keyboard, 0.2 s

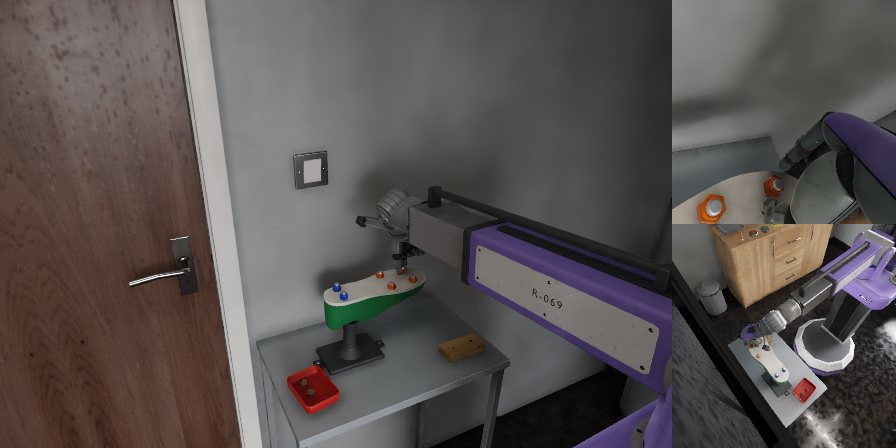R 158 546 963, 0 100 0, 46 0 89, 12, tips 14 25 122, 16 72 123, 7 33 80, -8 29 71, -18 31 61. Base. Camera 755, -1 41 91, 100 2 0

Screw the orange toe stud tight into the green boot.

> r2 q10 z2 middle 0 1 3 ring -1 2 3 little 0 1 4
